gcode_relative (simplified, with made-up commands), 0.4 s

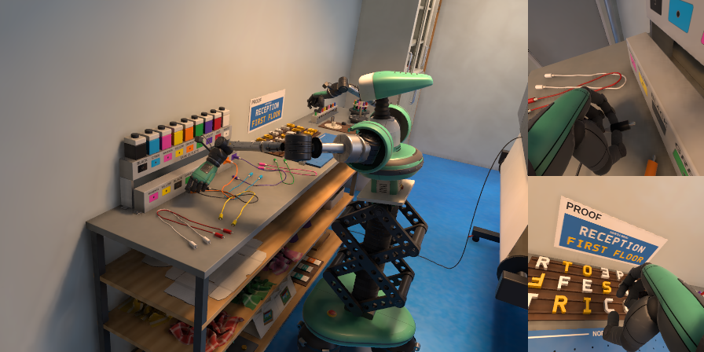R 490 -339 228, 24 11 -96, 89 -42 17, 12, tips 17 28 107, 17 66 108, 6 43 75, -10 41 66, -22 39 60. L 624 538 37, 35 5 -93, 14 -99 0, 2, tips 17 -35 106, 20 -58 107, 7 -46 61, -10 -44 55, -22 -42 50. Base. Camera -264 1748 756, 40 -83 -39, -88 -47 9

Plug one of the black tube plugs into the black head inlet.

T2 G91 G1 X23.2 Y-0.1 Z-1.6 A0.0 B4.3 C-3.2 S0.0
T2 M100 (thumb) 1.4 -0.2 -0.8
T2 M100 (middle) 0.0 1.0 0.3
T2 M100 (ring) 0.1 0.2 1.2
T2 M100 (little) -0.3 0.0 1.0
